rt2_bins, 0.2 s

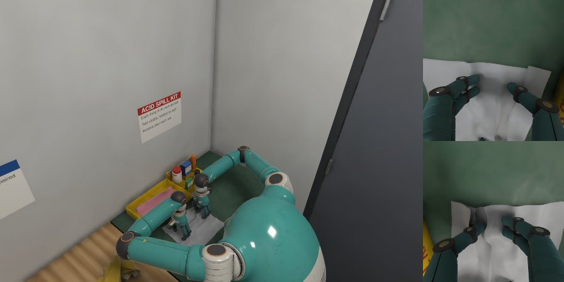R 412 -108 17, -1 0 -100, -100 0 1, 30, tips 0 -25 145, 12 21 147, -12 22 146. L 412 57 21, -1 1 -100, 100 -2 -1, 47, tips 0 32 146, 12 -32 146, -12 -31 147. Base. Camera -188 652 1117, 49 -68 -55, -80 -60 3

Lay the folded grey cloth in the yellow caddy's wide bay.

0 128 128 128 128 128 128 193 128 128 128 128 128 128 128 128 128 128 128 126 128 128 128 161 128 128 128 128 128 128 128 128 128 128 128 128
